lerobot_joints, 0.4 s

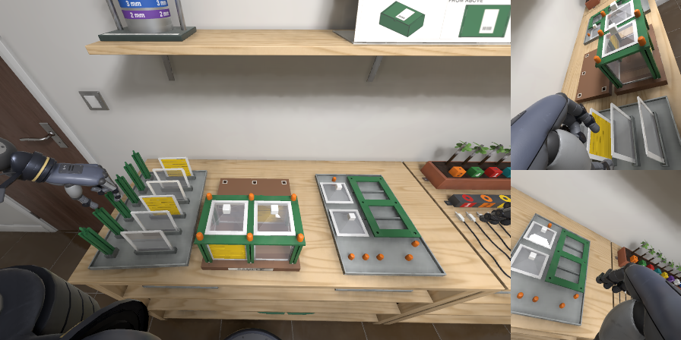R joints 43 99 -32 131 79 -65 41, 421 -370 350, 0 0 -100, 100 0 0, 96, tips 15 -12 123, 21 106 124, 4 106 125, -13 107 122, -28 104 102. L joints 86 117 -91 107 124 -66 -64, 300 519 267, 0 0 -100, -70 71 0, 24, tips 15 -18 125, 15 -72 125, 6 -44 74, -10 -40 66, -21 -39 59. Torso joints 838. Base. Head 18 44. Camera 128 26 693, 68 22 -70, 31 -95 0
{"right_j1.pos": 43.0, "right_j2.pos": 98.6, "right_j3.pos": -32.2, "right_j4.pos": 131.4, "right_j5.pos": 78.5, "right_j6.pos": -64.8, "right_j7.pos": 41.2, "right_grip.pos": 100, "right_thumb_x.pos": 15.0, "right_thumb_y.pos": -12.1, "right_thumb_z.pos": 123.1, "right_index_x.pos": 21.1, "right_index_y.pos": 105.7, "right_index_z.pos": 124.2, "right_middle_x.pos": 4.0, "right_middle_y.pos": 106.3, "right_middle_z.pos": 125.3, "right_ring_x.pos": -12.5, "right_ring_y.pos": 106.7, "right_ring_z.pos": 121.6, "right_little_x.pos": -28.2, "right_little_y.pos": 104.4, "right_little_z.pos": 102.2, "left_j1.pos": 85.8, "left_j2.pos": 117.2, "left_j3.pos": -90.8, "left_j4.pos": 106.6, "left_j5.pos": 123.7, "left_j6.pos": -66.2, "left_j7.pos": -64.4, "left_grip.pos": 25, "left_thumb_x.pos": 14.8, "left_thumb_y.pos": -18.5, "left_thumb_z.pos": 124.6, "left_index_x.pos": 15.5, "left_index_y.pos": -72.2, "left_index_z.pos": 125.4, "left_middle_x.pos": 6.0, "left_middle_y.pos": -43.6, "left_middle_z.pos": 73.8, "left_ring_x.pos": -9.5, "left_ring_y.pos": -39.9, "left_ring_z.pos": 65.8, "left_little_x.pos": -21.5, "left_little_y.pos": -38.7, "left_little_z.pos": 59.1, "t1.pos": 838.0, "forward.pos": 0.0, "left.pos": 0.0, "turn_left.pos": 0.0, "pan.pos": 18.1, "tilt.pos": 44.1}

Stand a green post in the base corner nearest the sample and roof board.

{"right_j1.pos": 43.0, "right_j2.pos": 98.6, "right_j3.pos": -32.2, "right_j4.pos": 131.4, "right_j5.pos": 78.5, "right_j6.pos": -64.8, "right_j7.pos": 41.1, "right_grip.pos": 100, "right_thumb_x.pos": 14.9, "right_thumb_y.pos": -12.0, "right_thumb_z.pos": 123.1, "right_index_x.pos": 21.1, "right_index_y.pos": 105.6, "right_index_z.pos": 124.3, "right_middle_x.pos": 3.9, "right_middle_y.pos": 106.3, "right_middle_z.pos": 125.3, "right_ring_x.pos": -12.6, "right_ring_y.pos": 106.7, "right_ring_z.pos": 121.6, "right_little_x.pos": -28.2, "right_little_y.pos": 104.3, "right_little_z.pos": 102.2, "left_j1.pos": 87.1, "left_j2.pos": 115.4, "left_j3.pos": -97.1, "left_j4.pos": 92.0, "left_j5.pos": 128.3, "left_j6.pos": -79.6, "left_j7.pos": -92.7, "left_grip.pos": 24, "left_thumb_x.pos": 15.1, "left_thumb_y.pos": -20.2, "left_thumb_z.pos": 125.2, "left_index_x.pos": 14.9, "left_index_y.pos": -73.6, "left_index_z.pos": 124.9, "left_middle_x.pos": 5.9, "left_middle_y.pos": -43.7, "left_middle_z.pos": 73.8, "left_ring_x.pos": -9.4, "left_ring_y.pos": -39.8, "left_ring_z.pos": 65.9, "left_little_x.pos": -21.3, "left_little_y.pos": -38.8, "left_little_z.pos": 59.2, "t1.pos": 838.0, "forward.pos": 0.0, "left.pos": 0.0, "turn_left.pos": 0.0, "pan.pos": 18.0, "tilt.pos": 44.1}
